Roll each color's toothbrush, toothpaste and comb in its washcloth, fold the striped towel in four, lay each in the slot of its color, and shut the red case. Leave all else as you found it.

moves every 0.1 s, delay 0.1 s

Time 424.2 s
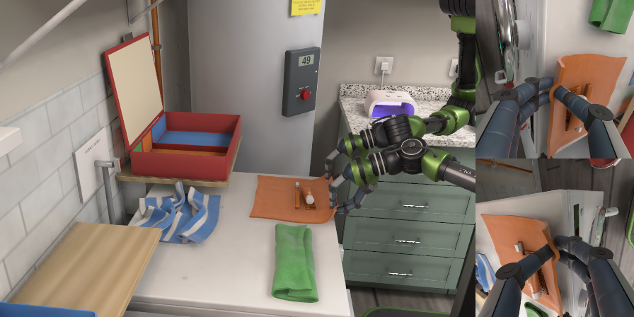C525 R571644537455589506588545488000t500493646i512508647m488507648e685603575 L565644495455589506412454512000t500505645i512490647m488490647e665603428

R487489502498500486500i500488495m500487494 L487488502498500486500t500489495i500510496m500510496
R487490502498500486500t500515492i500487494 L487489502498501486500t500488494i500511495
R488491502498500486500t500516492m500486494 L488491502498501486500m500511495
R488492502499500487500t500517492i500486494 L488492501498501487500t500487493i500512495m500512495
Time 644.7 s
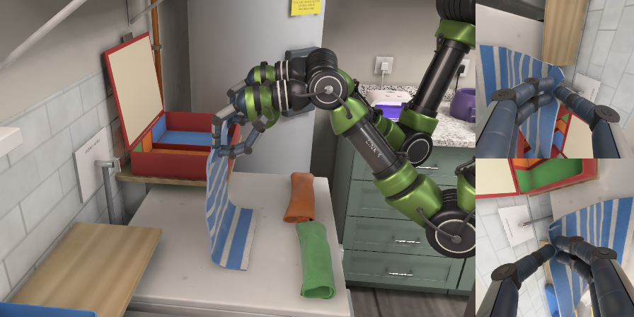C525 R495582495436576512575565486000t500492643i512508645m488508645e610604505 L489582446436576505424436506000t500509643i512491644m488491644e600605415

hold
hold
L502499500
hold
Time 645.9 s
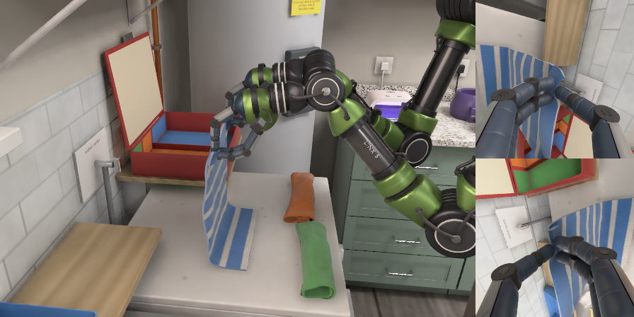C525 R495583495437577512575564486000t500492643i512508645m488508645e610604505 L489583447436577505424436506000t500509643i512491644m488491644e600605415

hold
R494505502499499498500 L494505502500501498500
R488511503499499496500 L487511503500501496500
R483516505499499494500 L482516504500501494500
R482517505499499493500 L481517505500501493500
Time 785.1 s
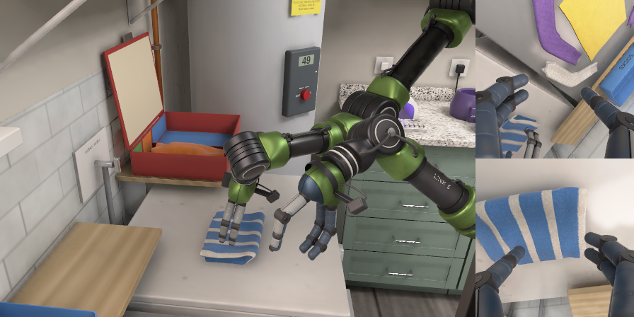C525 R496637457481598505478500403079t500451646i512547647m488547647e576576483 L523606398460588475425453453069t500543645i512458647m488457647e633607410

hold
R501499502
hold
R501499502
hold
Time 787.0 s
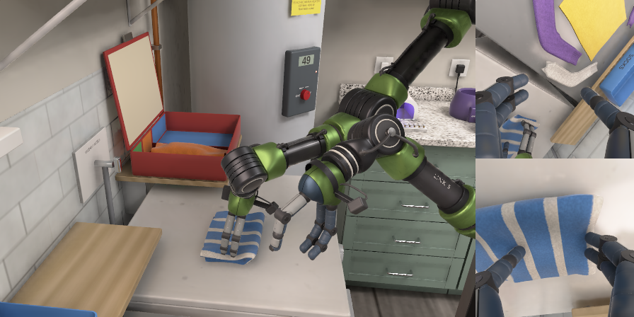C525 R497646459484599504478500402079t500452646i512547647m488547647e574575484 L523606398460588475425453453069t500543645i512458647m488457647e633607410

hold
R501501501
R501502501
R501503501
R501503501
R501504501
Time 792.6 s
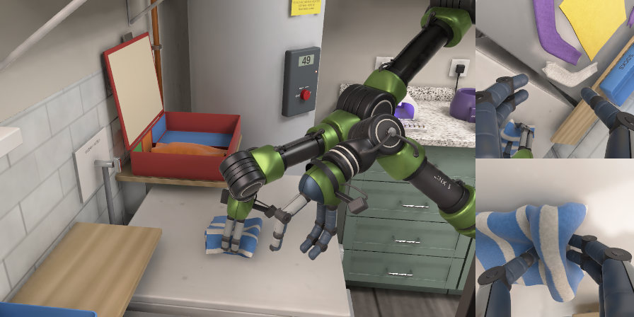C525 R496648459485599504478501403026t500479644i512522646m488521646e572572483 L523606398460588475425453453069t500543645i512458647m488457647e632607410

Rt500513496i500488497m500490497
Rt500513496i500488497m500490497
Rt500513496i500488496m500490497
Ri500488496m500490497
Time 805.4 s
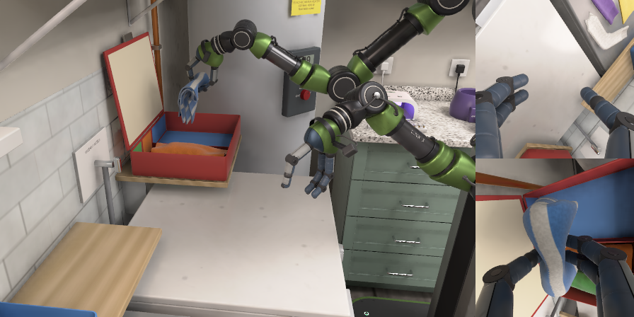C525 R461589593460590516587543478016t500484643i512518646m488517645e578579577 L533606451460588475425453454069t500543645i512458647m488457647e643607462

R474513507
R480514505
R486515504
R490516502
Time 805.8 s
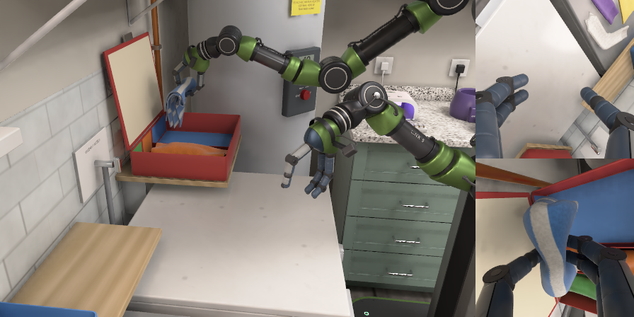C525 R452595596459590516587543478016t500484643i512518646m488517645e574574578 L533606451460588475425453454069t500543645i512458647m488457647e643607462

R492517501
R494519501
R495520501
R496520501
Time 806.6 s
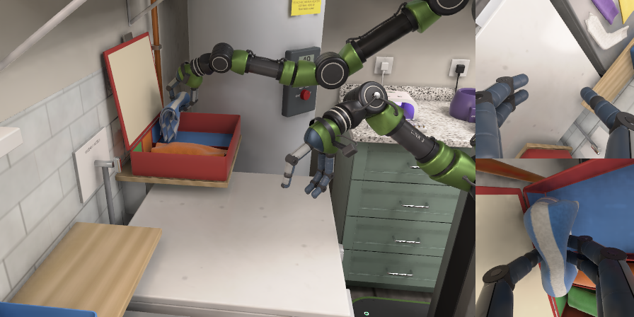C525 R447608597459590516587544478016t500484643i512518646m488517645e572572578 L533606451460588475425453454069t500543645i512458647m488457647e643607462

R511511499500499499500
R514510498
R516510498500499498500
R517509498500500497500
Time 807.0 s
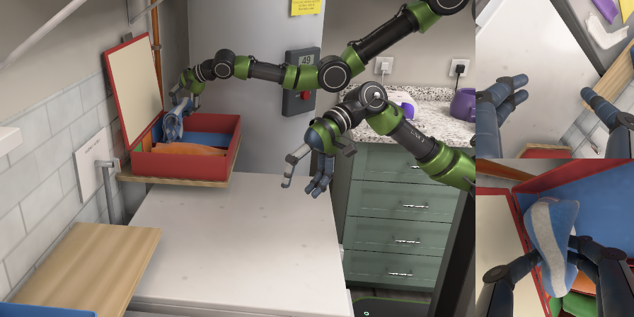C525 R451613596460590515588543479016t500484643i512518646m488517645e576576578 L533606451460588475425453454069t500543645i512458647m488457647e643607462

R517509498499500496500
R518509498499500495500
R518510498498499494500
R518510498498499493500
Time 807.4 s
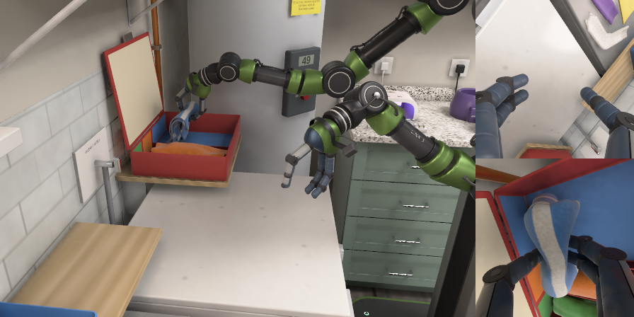C525 R457616595464592514590538478016t500484643i512518646m488517645e579580578 L533606451460588475425453454069t500543645i512458647m488457647e643607462

R517510498498500492500
R517510498498500491500
R515509498498500490500
R514509498498500489500
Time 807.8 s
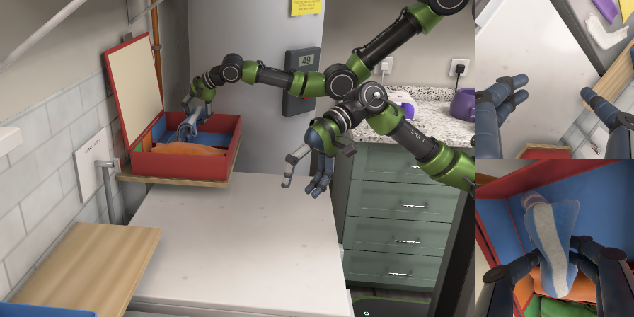C525 R463620595473596512593529477016t500485643i512518646m488517646e580580578 L533606451460588475425453454069t500543645i512458647m488457647e643607462

R513508499498500489500
R512509499497500488500
R511508499497501487500
R509507499497501487500
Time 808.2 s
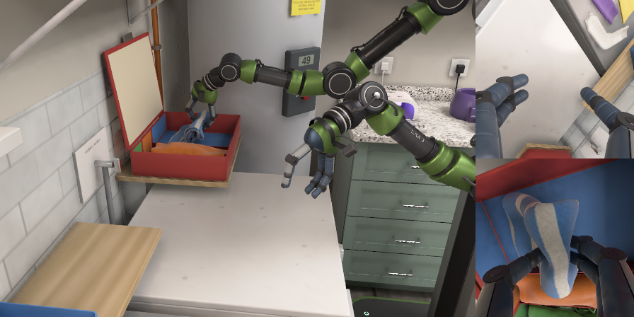C525 R467624594486599509596516476016t500485642i512519646m488517646e577577578 L533606451460588475425453454069t500543645i512458647m488457647e643607462

R507505500498501491500
hold
Rm500488496
hold
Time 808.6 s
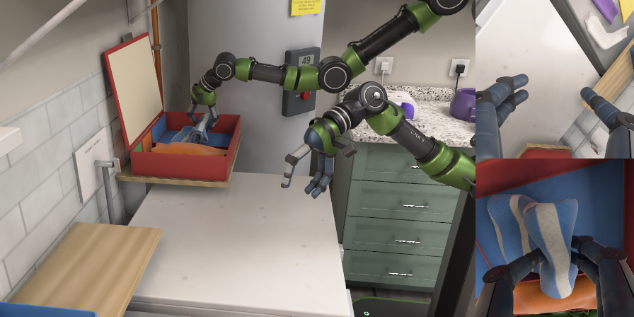C525 R469626594496600507597506475016t500486642i512519646m488518646e575575579 L533606451460588475425453454069t500543645i512458647m488457647e643607462

hold
hold
R500502500498500494500
R499504501497500489500
R499505501496500487500
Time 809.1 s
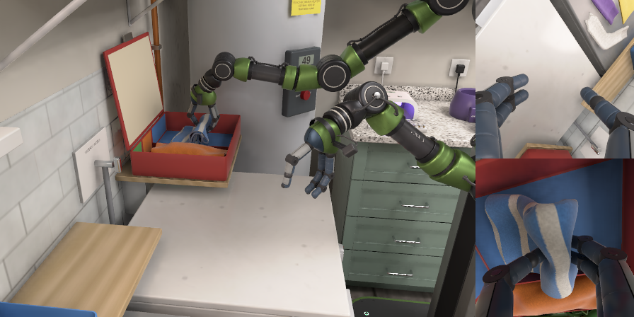C525 R469627594501600505597500474016t500486642i512519646m488518646e572571579 L533606451460588475425453454069t500543645i512458647m488457647e643607462

R500506501497500488500
R500506501498500490500
R501505501498500493500
R502504501
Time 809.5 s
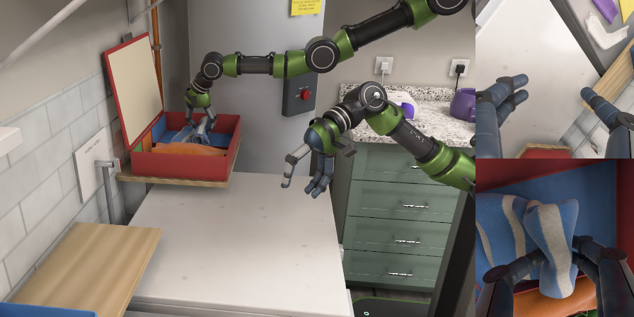C525 R468629594514599502596487475015t500486642i512519646m488518646e562556581 L533606451460588475425453454069t500543645i512458647m488457647e643607462

R502504501
R501504501500500501500
R501504501500500502500
R501504500500500503500
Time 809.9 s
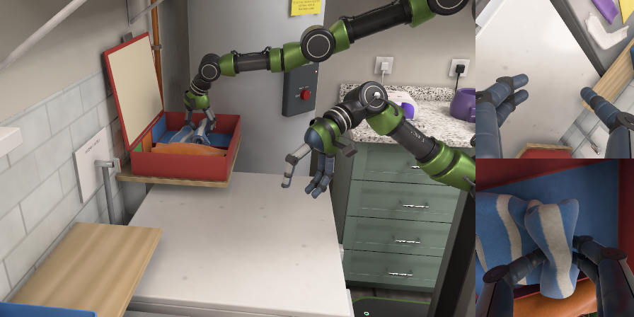C525 R468631595514599501596486475015t500486642i512519647m488518646e561552581 L533606451460588475425453454069t500543645i512458647m488457647e643607462

R501504500500500505500
R501505500500500507500
R501504501500500508500
hold
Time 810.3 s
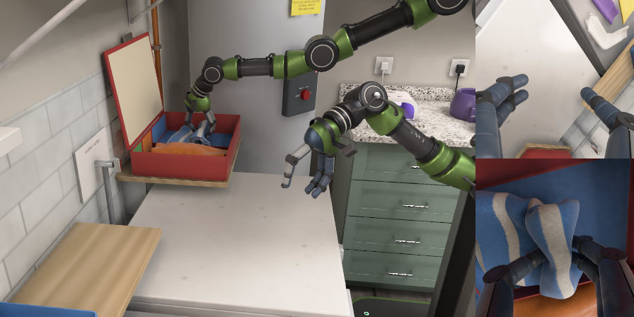C525 R467633595507600501596494474016t500486642i512519646m488518646e566562581 L533606451460588475425453454069t500543645i512458647m488457647e643607462

hold
hold
R502501500
hold
hold
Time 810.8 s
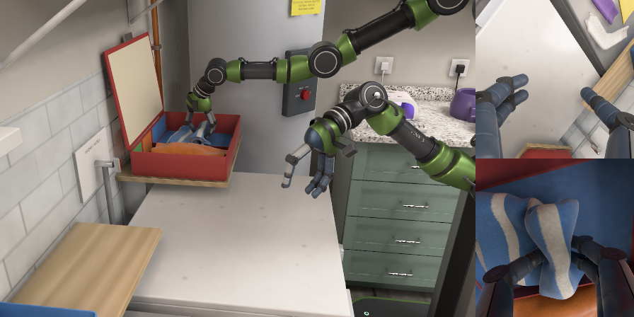C525 R467633595505600501597496474016t500486642i512519646m488518646e567564581 L533606451460588475425453454069t500543645i512458647m488457647e643607462

hold
Rt500506499i500490497m500491497
R502501500t500499502i500496499m500497499
Rt500494503i500501500m500502500
Rt500494502
R502501500t500495502
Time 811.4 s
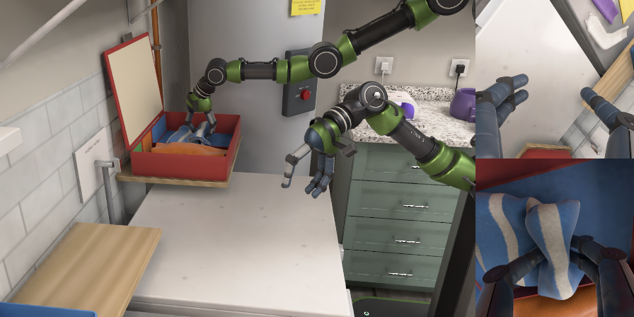C525 R467633595505600501597496474022t500481645i512521647m488521647e567564581 L533606451460588475425453454069t500543645i512458647m488457647e643607462

Rt500494501i500501499m500501499
Rm500501500
Rt500493501i500502499m500503500
R501502500500500500500t500494501i500502500m500503500
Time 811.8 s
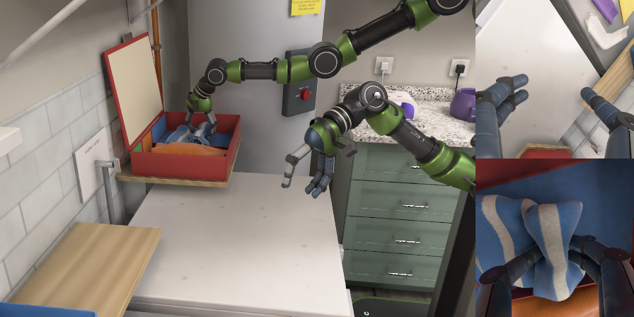C525 R467633595505600501597496474029t500477645i512523647m488522647e567564581 L533606451460588475425453454069t500543645i512458647m488457647e643607462

Rt500492501i500504500m500505500
R502501500i500503500m500503500
R504501500t500492500i500503500m500503500
R504501499t500493500i500502500
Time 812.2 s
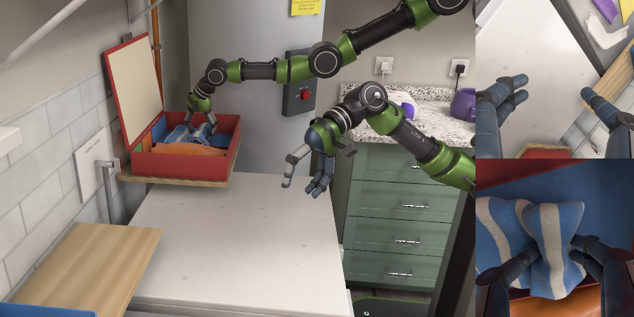C525 R467633595504600501597496474039t500471646i512527646m488527647e567564581 L533606451460588475425453454069t500543645i512458647m488457647e643607462

R504501499t500492500i500503500m500503500
R504501499
Rt500493500i500504500m500504500
R504501500t500495500
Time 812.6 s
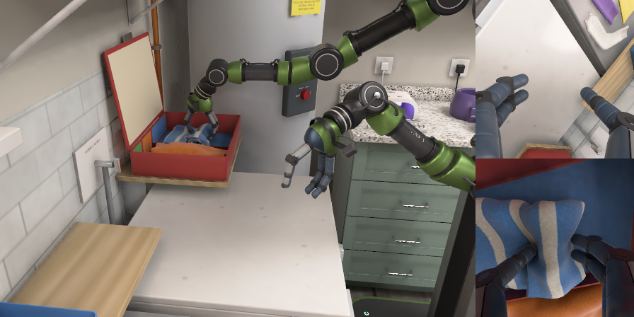C525 R468634595504600501597496474048t500465645i512530647m488530647e568566581 L533606451460588475425453454069t500543645i512458647m488457647e643607462

R504501500t500494500i500504500m500504500
R504501500i500503500m500503500
R504501500t500495500i500504500m500504500
R504501499
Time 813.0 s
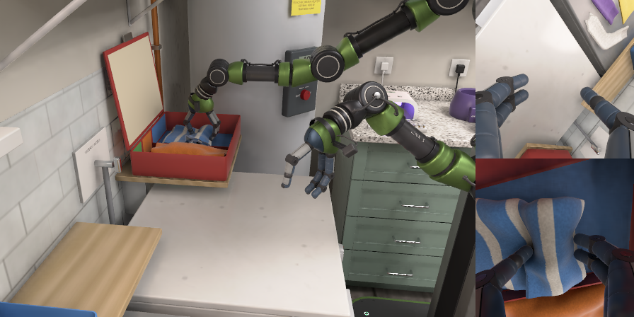C525 R469634594504600501597496474056t500461645i512534646m488534647e569567581 L533606451460588475425453454069t500543645i512458647m488457647e643607462

R504501499t500494501i500505500m500505500
R504501499t500495501
R504501500t500494501i500505500m500505500
R504502500i500503500m500503500
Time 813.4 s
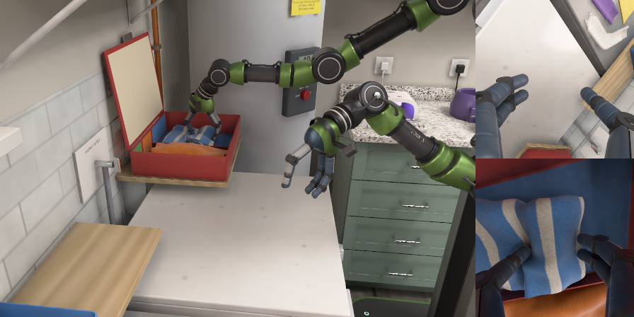C525 R470634594504600501597496474064t500457646i512538646m488538647e570569580 L533606451460588475425453454069t500543645i512458647m488457647e643607462

R504502500t500494500i500504500m500504500
hold
R504501500t500494499i500504500m500504500
Rt500495500
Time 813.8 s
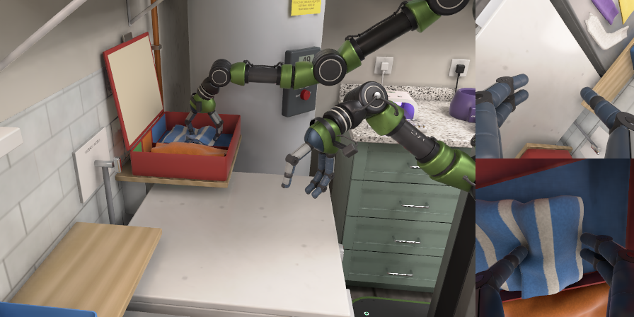C525 R470634594504600501597497474072t500454646i512542646m488542647e571570580 L533606451460588475425453454069t500543645i512458647m488457647e643607462

R504501500t500494500i500504500m500504500
R504501499t500495500
hold
R504502499
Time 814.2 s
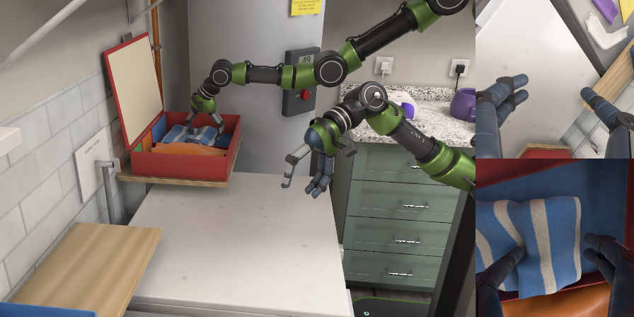C525 R471634594504600501597497474080t500449645i512546647m488546647e572571580 L533606451460588475425453454069t500543645i512458647m488457647e643607462

Rt500499500i500501500m500501500
R504501500
R504501500t500501500
Rt500502501
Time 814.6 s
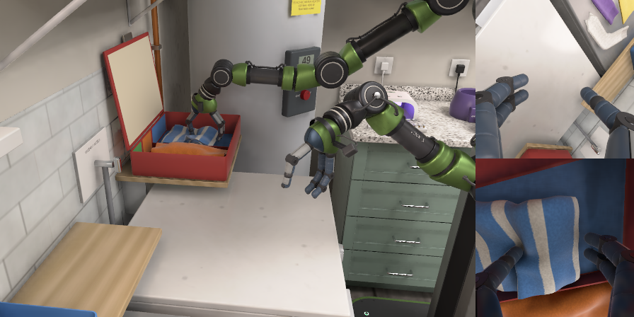C525 R472634594504600501597497474082t500448645i512547647m488547647e573572580 L533606451460588475425453454069t500543645i512458647m488457647e643607462

Rt500503501
Rt500504501
Rt500505500
Rt500505500
Rt500505500
hold
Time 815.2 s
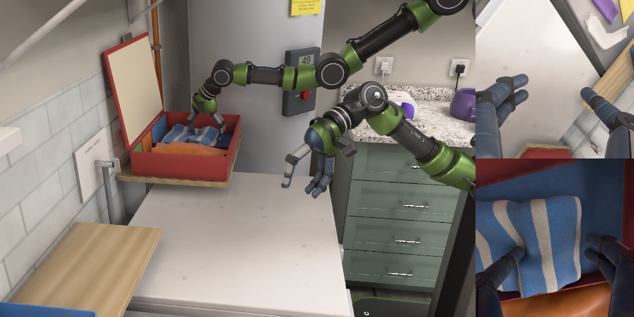C525 R472634594504600501597497474079t500451645i512547647m488547647e573572580 L533606451460588475425453454069t500543645i512458647m488457647e643607462

R501499500500500500500t500504501
R502498500
R503496500
R503494500500500500500t500503500
R502490500500500501500t500502500
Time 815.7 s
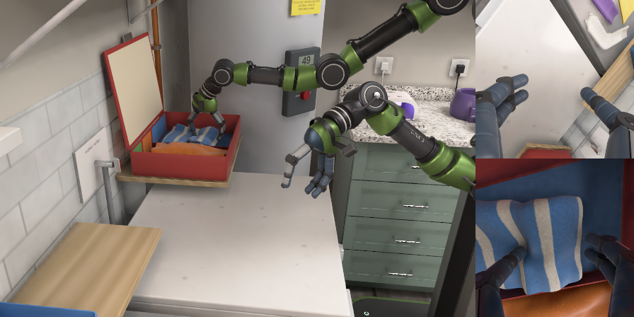C525 R472633594503600501597497474076t500453646i512547647m488547647e574573580 L533606451460588475425453454069t500543645i512458647m488457647e643607462

R501487500500500502500
R501485501t500499500
R501483501501500502500t500498500
R500481501501500503500
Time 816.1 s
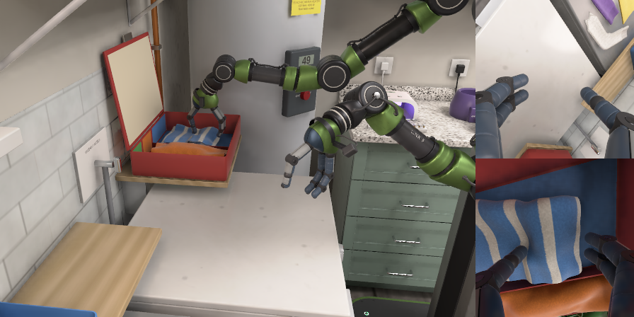C525 R472628594501600502597499474076t500454646i512547647m488547647e575574580 L533606451460588475425453454069t500543645i512458647m488457647e643607462

R500478501500500504500
R499476501500500504500
R500473502500501504500t500499500
R499472502501501504500
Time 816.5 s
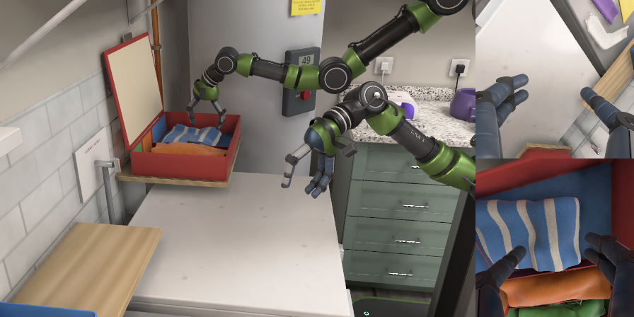C525 R471620594496600502597504474077t500453646i512547647m488547647e576576580 L533606451460588475425453454069t500543645i512458647m488457647e643607462

R499469503501501505500
R499469502500501505500
R500477502
hold
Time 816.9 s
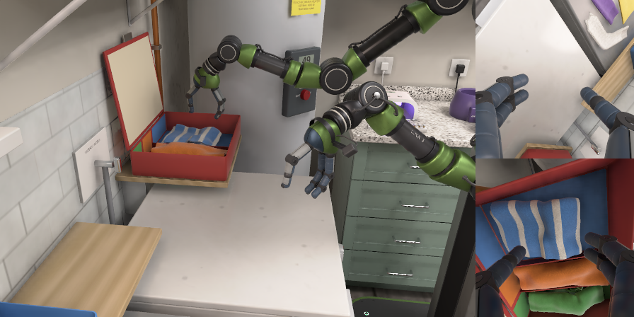C525 R471610595491600503596510473078t500452646i512547647m488547647e577576580 L533606451460588475425453454069t500543645i512458647m488457647e643607462

hold
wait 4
R501499499
hold
R501499499
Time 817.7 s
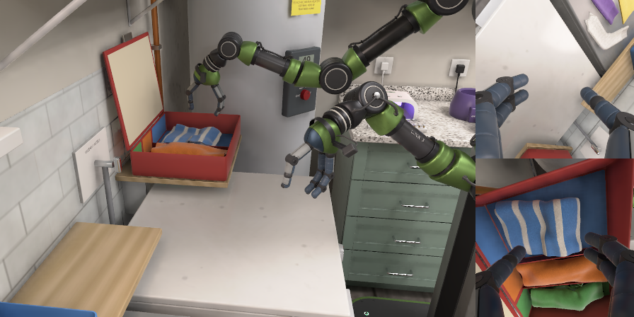C525 R470610595491600503596510473078t500452646i512547647m488547647e576576580 L533606451460588475425453454069t500543645i512458647m488457647e643607462

hold
hold
R501499500499505500500
R501499500498510500500
R500499500497513500500
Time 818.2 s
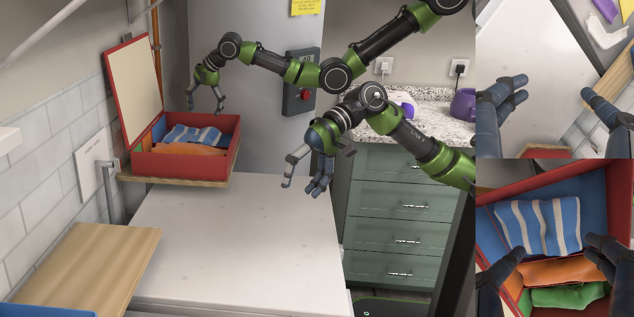C525 R470609595491600502594509468078t500452646i512547647m488547647e576576580 L533606452460588475425453454069t500543645i512458647m488457647e643607462

R500500500497514500500
R500500500497514500500
R501500500497515500500t500499500i500501500m500501500
R501500499497515500500
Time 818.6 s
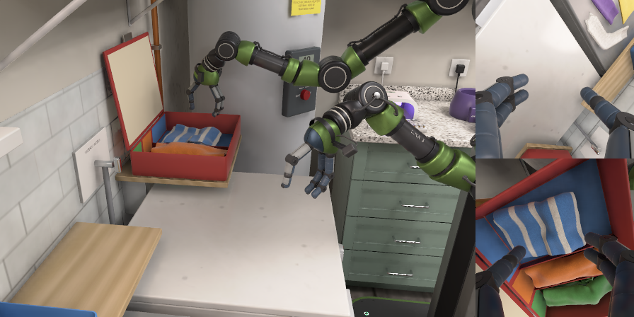C525 R470610595491600500587508452078t500452646i512547647m488547647e575574579 L533606451460588475425453454069t500543645i512458647m488457647e643607462

R501500499497515500500
R501501499497515501500
R501501500497515501500
R501502500497515501500
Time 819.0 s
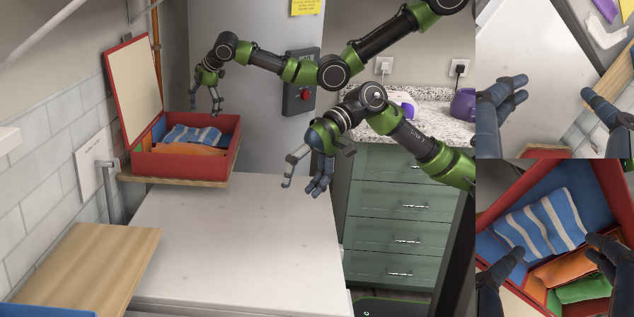C525 R470610595490599497577506436079t500451646i512547647m488547647e574573579 L533606451460588475425453454069t500543645i512458647m488457647e643607462

R501501500497515501500
R501501500497515501500
R501502499497515501500
R501502499498516501500
